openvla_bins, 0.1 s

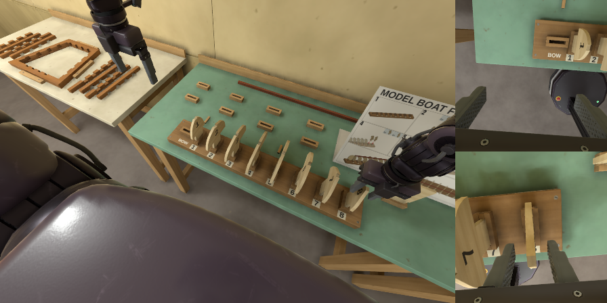R 398 119 530, 1 53 85, 88 40 -26, 40. L -260 -226 518, 0 54 84, 88 40 -25, 110. Base. Head 28 57. Camera 647, 0 -53 -84

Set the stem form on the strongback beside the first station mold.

131 119 114 128 132 136 92 128 128 128 128 128 128 255 128 128 128 128 128
